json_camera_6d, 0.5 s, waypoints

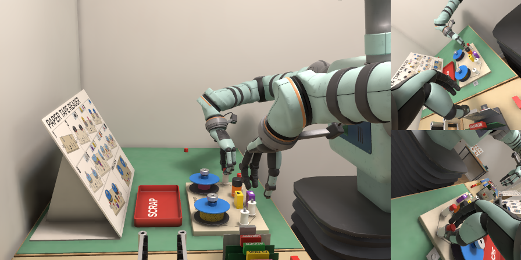R 88 112 1098, -4 97 24, 34 24 -91, 15, tips 13 25 104, 20 52 106, 6 53 106. L 117 103 690, -3 97 25, 42 24 -87, 33, tips 13 -17 104, 18 -62 105, 3 -62 105. Base. Camera 438, 3 -97 -25
{"right": {"position": [0.088, 0.112, 1.098], "rotation": [0.940, -0.050, 0.337, 0.339, 0.240, -0.910], "gripper": 0.015, "thumb": [0.013, 0.025, 0.104], "index": [0.020, 0.052, 0.106], "middle": [0.006, 0.053, 0.106]}, "left": {"position": [0.117, 0.103, 0.690], "rotation": [0.905, -0.074, 0.418, 0.423, 0.237, -0.875], "gripper": 0.033, "thumb": [0.013, -0.017, 0.104], "index": [0.018, -0.062, 0.105], "middle": [0.003, -0.062, 0.105]}, "base": [0.000, 0.000, 0.000]}

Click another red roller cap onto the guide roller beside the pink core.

{"right": {"position": [0.088, 0.113, 1.098], "rotation": [0.940, -0.050, 0.337, 0.339, 0.239, -0.910], "gripper": 0.000, "thumb": [0.013, 0.035, 0.102], "index": [0.019, 0.044, 0.104], "middle": [0.005, 0.046, 0.104]}, "left": {"position": [0.117, 0.103, 0.690], "rotation": [0.905, -0.074, 0.418, 0.423, 0.237, -0.875], "gripper": 0.033, "thumb": [0.013, -0.017, 0.104], "index": [0.018, -0.062, 0.105], "middle": [0.003, -0.063, 0.105]}, "base": [0.000, 0.000, 0.000]}
